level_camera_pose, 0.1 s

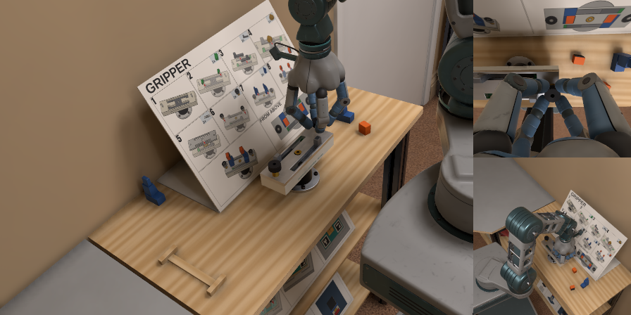R 84 615 831, 0 100 0, 100 0 9, 20, tips 0 -19 157, 20 0 157, 0 20 157, -19 0 157. Base. Camera 722, -9 64 77, 99 14 0
R521654458500600500600500509020t500500500i500500500m500500500r500500500 B500500500

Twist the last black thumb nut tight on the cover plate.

R521654458499600500597500477024t500497500i503500500m500503500r497500500
